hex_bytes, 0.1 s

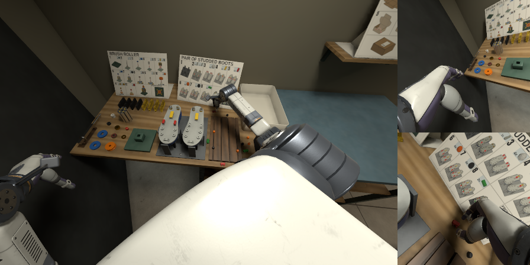R 112 629 659, 0 100 0, -23 0 97, 15, tips 15 26 124, 15 68 126, 7 44 74, -10 40 66, -21 39 60. L -437 419 146, -5 98 20, 69 18 -70, 96, tips 15 12 123, 21 -106 124, 4 -106 125, -13 -107 122, -28 -104 102. Base. Head -40 54. Camera 672, 0 81 58, 100 0 0

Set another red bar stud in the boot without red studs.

7FD8148317FF7FF80ED82800800800800800800800800800800800800800800800800800800800800800000800800800800800800800800800800800800800800800800800800800800
